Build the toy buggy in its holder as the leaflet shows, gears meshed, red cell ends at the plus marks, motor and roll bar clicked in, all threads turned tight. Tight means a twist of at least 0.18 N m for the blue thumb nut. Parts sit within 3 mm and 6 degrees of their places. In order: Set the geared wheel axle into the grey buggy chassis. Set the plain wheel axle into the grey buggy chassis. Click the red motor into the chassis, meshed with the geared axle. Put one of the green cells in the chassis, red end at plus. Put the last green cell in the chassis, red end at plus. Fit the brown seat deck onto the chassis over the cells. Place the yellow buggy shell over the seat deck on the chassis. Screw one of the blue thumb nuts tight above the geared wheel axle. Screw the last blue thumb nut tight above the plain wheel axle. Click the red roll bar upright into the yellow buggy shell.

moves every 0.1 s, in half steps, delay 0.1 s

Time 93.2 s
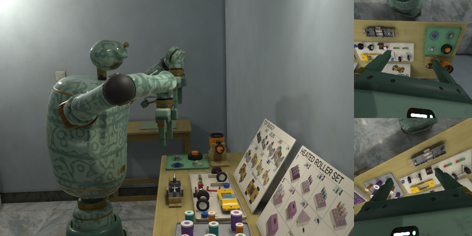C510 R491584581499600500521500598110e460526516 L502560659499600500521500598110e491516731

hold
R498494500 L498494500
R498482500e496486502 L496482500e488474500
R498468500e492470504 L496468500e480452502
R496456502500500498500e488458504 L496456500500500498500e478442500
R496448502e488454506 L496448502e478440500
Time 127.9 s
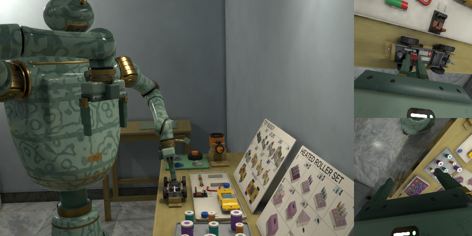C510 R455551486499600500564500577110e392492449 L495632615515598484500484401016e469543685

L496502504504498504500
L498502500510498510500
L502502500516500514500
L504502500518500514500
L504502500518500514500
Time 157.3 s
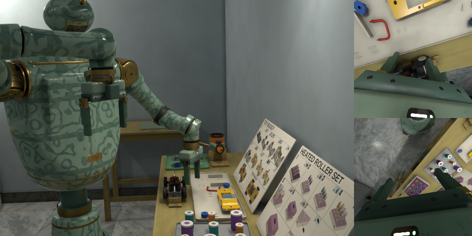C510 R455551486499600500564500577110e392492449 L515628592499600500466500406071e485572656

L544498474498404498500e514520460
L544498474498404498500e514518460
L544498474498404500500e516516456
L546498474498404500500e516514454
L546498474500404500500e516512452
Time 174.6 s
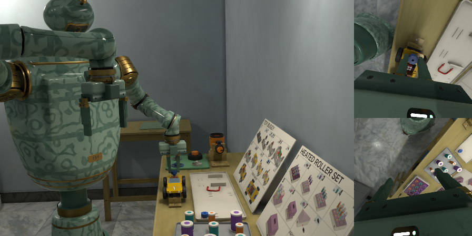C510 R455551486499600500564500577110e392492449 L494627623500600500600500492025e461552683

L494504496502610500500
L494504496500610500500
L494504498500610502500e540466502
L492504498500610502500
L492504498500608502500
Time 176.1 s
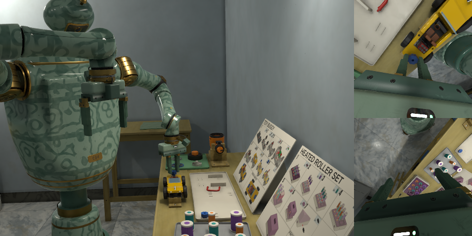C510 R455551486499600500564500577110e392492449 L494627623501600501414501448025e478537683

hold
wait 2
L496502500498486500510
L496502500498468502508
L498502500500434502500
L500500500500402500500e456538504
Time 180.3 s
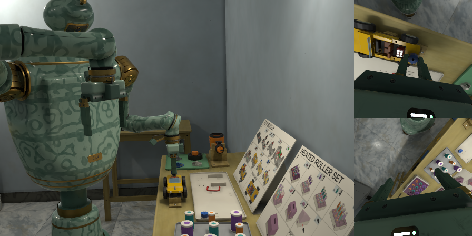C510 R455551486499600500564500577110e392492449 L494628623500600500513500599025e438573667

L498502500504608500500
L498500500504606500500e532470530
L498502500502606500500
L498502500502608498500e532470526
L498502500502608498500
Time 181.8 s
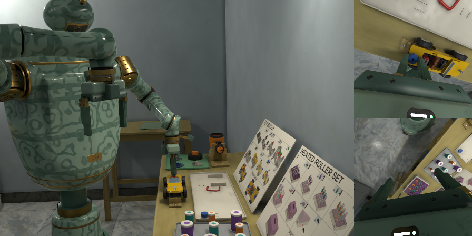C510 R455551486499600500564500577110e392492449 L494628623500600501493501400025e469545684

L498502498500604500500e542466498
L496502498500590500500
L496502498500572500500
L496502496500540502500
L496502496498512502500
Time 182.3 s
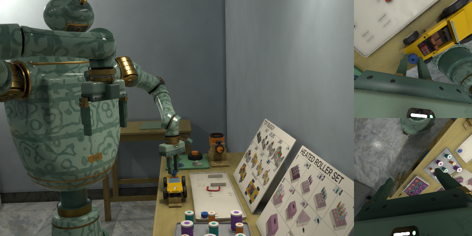C510 R455551486499600500564500577110e392492449 L494628623501600501422501437025e478537683

hold
hold
L500498500500500500500
hold
hold
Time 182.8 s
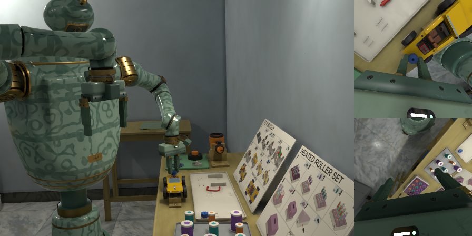C510 R455551486499600500564500577110e392492449 L494628623500600501420501439025e478537683

hold
L498500498498486500510
L496502496498466500508
L498502498500434500500
L500500500500404500500e456538504
L500500500498390500500
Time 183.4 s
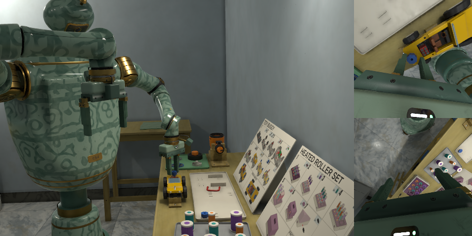C510 R455551486499600500564500577110e392492449 L494628623500600501448501415033e472542684

L500500500498388500500
L502500500500390502500e456540496
L502500500500390502500
L502498500500388500500e456540490
L500498500500388500500
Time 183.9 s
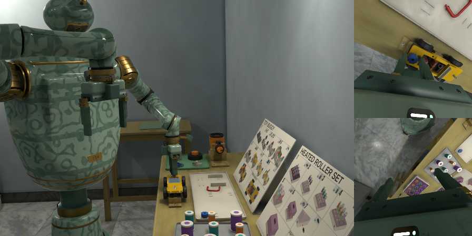C510 R455551486499600500564500577110e392492449 L494628623499600500549501413033e460553682

L498500500498388500500
L500500500498388500500e458538482
L502500500500388500500
L502500500500390500500e464536476
L500498500500390500500
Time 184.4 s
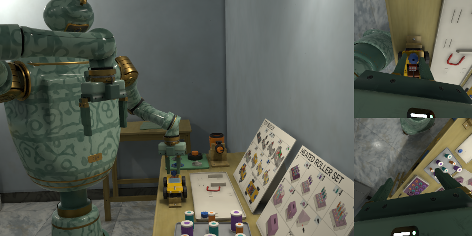C510 R455551486499600500564500577110e392492449 L494628623500600500600500501033e449563677

L500498502498388502500e464534472
L500500502498388502500
L502500500498388500500e466536468
L500500500500390500500
L500498500500388500500e468534462
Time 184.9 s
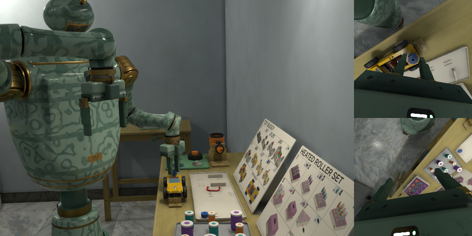C510 R455552486499600500564500577110e392493449 L494628623500600500547500588033e440572669

L500500500498388500500
L502500500498388500500e470532454
L500500502498390500500
L500498502498392500500
L500498500500406500500e480528452
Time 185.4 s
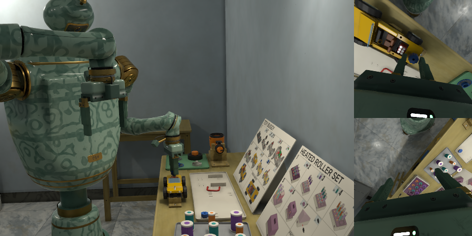C510 R455551486499600500564500577110e392492449 L494628623500600500447500585033e431581657

L500500500500428500500
L500500500500460500500
hold
L500500500500498500500
hold
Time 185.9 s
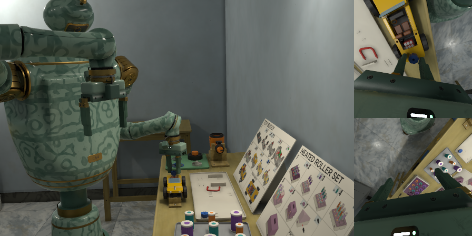C510 R455551486499600500564500577110e392492449 L494628623500600501415499553033e429584651

L500500500500502500485
L500498500500504500500
L500498500500508500500
L500500500500532500500
L500500500500560500493
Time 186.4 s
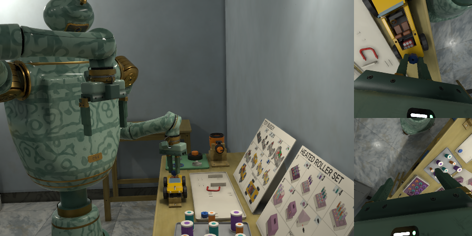C510 R455551486499600500564500577110e392492449 L494628623500600501419499558025e430583653

L498500500502584500500e518478540
L498500500502600500500
L498500500502606500500
L498500500502608500500e528472542
L498500500502608500500
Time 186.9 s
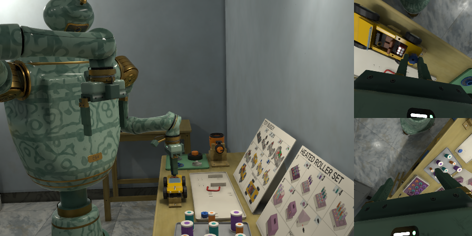C510 R455551486499600500564500577110e392493449 L494628623500600500492500600025e437575665

L498500500504608498500
L498500500504606498500e530470532
L498500500504606500500
L498500500502608500500e534470528
L498500500502608498500
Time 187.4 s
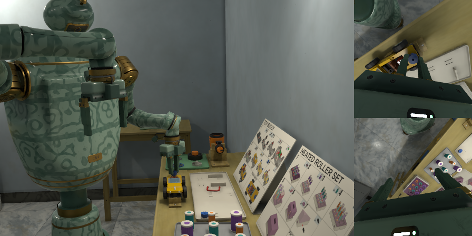C510 R455551486499600500564500577110e392493449 L494628623499600500581500559025e446566675

L498500500502608498504
L500502500502608500500e536468522
L500502500502608500500
L498502500502608498500
L498502500502608498500e534468514
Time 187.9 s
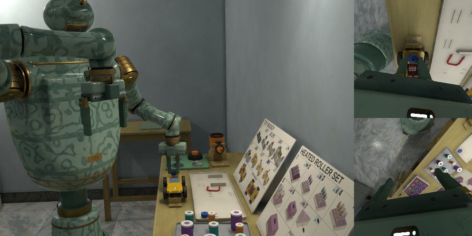C510 R455551486499600500564500577110e392492449 L494628623500600500592501461025e456557681

L498502500500606500500
L498502500500606500500e538468508
L498502498500608500500
L498502498500608500500e542466506
L498502498500608500500
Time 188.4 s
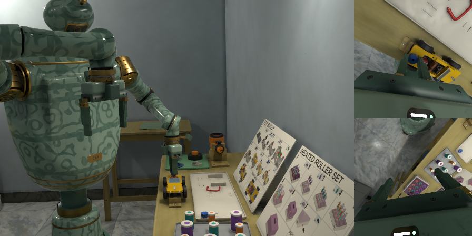C510 R455551486499600500564500577110e392492449 L494628623500600501514501401025e467547684

L496502498500608498500
L496502498500604498500e540466498
L496502498500590500500
L496502498500572502500e530478494
L496502498500540502500
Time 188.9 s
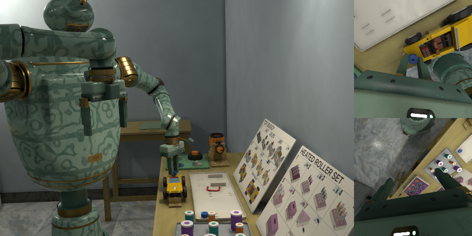C510 R455551486499600500564500577110e392492449 L494628623501600500429501430025e478538683

hold
hold
L500498500500500500500
hold
hold
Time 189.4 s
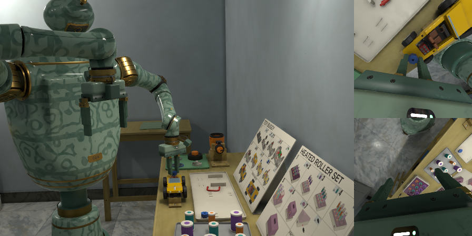C510 R455551486499600500564500577110e392492449 L494628623500600501421500439025e478537683

hold
L496500498500486500510
L496502496500466500509
L498500498500432500500
L500500500498402500500e454536506
L500500500498390500500e444544504
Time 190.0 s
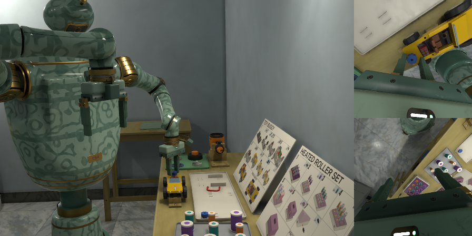C510 R455551486499600500564500577110e392492449 L494629623500600501449501414034e473542684

L500500500500386502500
L502498500500386502500e454540496
L502500500500386500500
L500500500500386500500e454540490
L500498500500386500500
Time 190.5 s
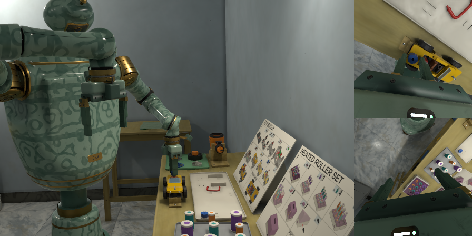C510 R455551486499600500564500577110e392492449 L494629623500600500552501415034e460553682

L500498500498386500500e456538484
L502500500498388500500
L500500502500386500500e460538478
L500500502500386500500
L500500500498386500500e462538472
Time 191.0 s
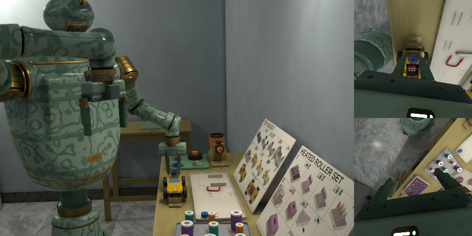C510 R455551486499600500564500577110e392492449 L494629623500600500600500507034e448563677

L502500500498386500500
L500498500498386502500e466536466
L500498500498386502500
L500500502500386500500e466534462
L502500502500390500500
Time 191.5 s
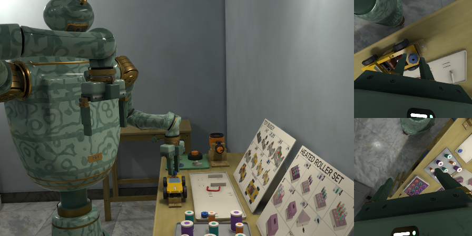C510 R455551486499600500564500577110e392492449 L494628623500600500541500591034e438573668

L500500500498406500500e474528462
L500500500498428500500
L500500500500460500500
hold
hold
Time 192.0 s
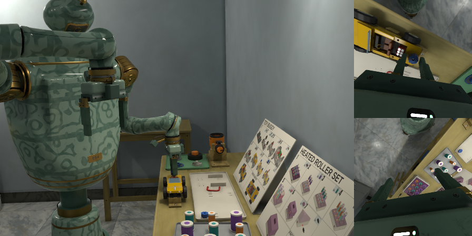C510 R455551486499600500564500577110e392492449 L494629623500600500476500597034e434578662

L500498500500500500500
hold
hold
L500500500500502500485
L500500500500510500500
L498500500500532500500
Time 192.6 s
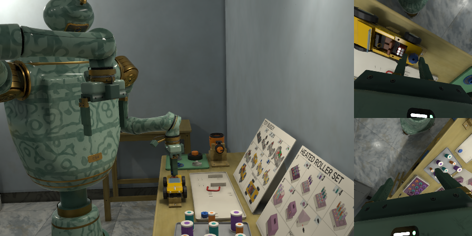C510 R455551486499600500564500577110e392492449 L494629623500600500477500597025e435577662

L498500500500558500500e512484520
L498500500502582500493
L498500500502598500500
L498500500502604500500e530472534
L498500500504604500500
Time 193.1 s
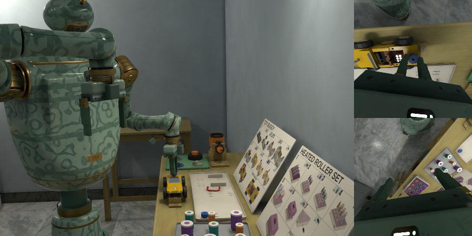C510 R455551486499600500564500577110e392492449 L494629623500600500545500589025e441571670

L498502500504604498504
L498502500502604498500e532468528
L498502500502604500500
L498502500502604500500e534470522
L498502500502604500500
